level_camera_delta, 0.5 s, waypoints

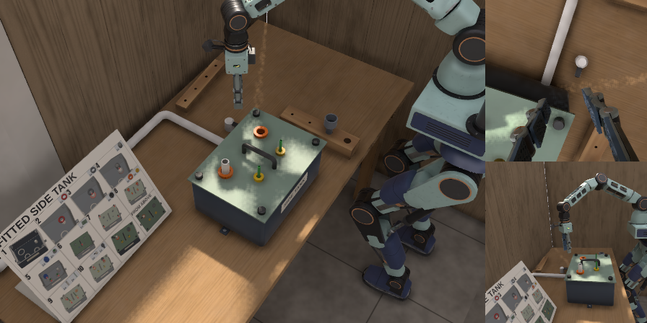R -21 1124 1162, 1 100 -1, -1 1 100, 53. Base. Camera 1324, -1 78 63, 100 1 0

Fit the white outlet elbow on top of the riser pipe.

R468594550501506502500 B500500500
